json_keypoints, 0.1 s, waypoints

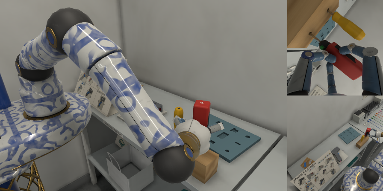R 355 -461 966, 87 38 -31, 26 19 95, 24, tips 0 -6 122, 26 5 131, -27 -1 130. Base. Camera -73 -743 1303, 57 71 -42, 77 -64 -5
{"arm": {"points": [250.1, -506.9, 1003.2, 348.8, -465.3, 944.7, 360.2, -457.1, 986.7], "thumb": [0.0, -6.3, 122.4], "index": [26.5, 4.7, 131.5], "middle": [-27.2, -1.2, 129.8]}, "base": [0.0, 0.0, 0.000]}

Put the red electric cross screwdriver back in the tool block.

{"arm": {"points": [249.6, -507.1, 987.6, 350.2, -464.3, 935.9, 358.0, -458.7, 964.3], "thumb": [0.0, -6.8, 123.9], "index": [-1.3, -0.4, 112.5], "middle": [1.6, 0.3, 112.7]}, "base": [0.0, 0.5, 0.000]}
